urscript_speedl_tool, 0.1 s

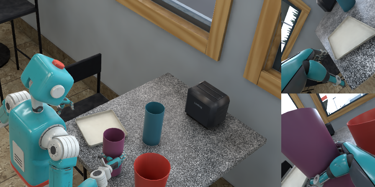R -20 1305 1236, -21 14 97, 98 0 21, 63, tips 10 -13 78, 13 76 78, 2 75 79, -9 75 78, -19 70 67. L -251 1297 1470, 0 100 0, -75 0 -67, 63, tips 10 8 81, 14 -69 82, 3 -70 83, -8 -70 80, -19 -69 68. Camera 1429, 5 62 78, 100 -7 0

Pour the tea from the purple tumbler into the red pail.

speedl(in_tool([0.016, 0.000, -0.003, 0.00, 0.00, 0.00]), a=5) # right
rq_move(0) # right
set_thumb([0.000, 0.000, 0.000]) # right
set_index([0.000, 0.000, 0.000]) # right
set_middle([0.000, 0.000, 0.000]) # right
set_ring([0.000, 0.000, 0.000]) # right
set_little([0.000, 0.000, 0.000]) # right
speedl(in_tool([0.000, 0.000, 0.000, 0.00, 0.00, 0.00]), a=5) # left
rq_move(0) # left
set_thumb([0.000, 0.000, 0.000]) # left
set_index([0.000, 0.000, 0.000]) # left
set_middle([0.000, 0.000, 0.000]) # left
set_ring([0.000, 0.000, 0.000]) # left
set_little([0.000, 0.000, 0.000]) # left
